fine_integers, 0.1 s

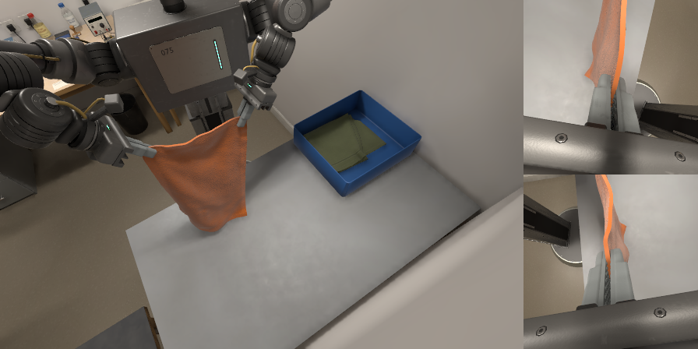R 456 -169 544, -16 49 -86, 95 30 0, 3. L 385 62 467, 11 -58 -80, -97 -24 5, 3. Camera 897 -15 996, -52 11 -85, 35 93 -9
45559,-16899,54425,-15830,-21563,-4287,280,38464,6168,46697,20972,-16080,6482,300

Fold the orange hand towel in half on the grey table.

44403,-17797,53670,-15574,-21541,-4360,0,36645,5793,48352,21986,-16280,5772,0
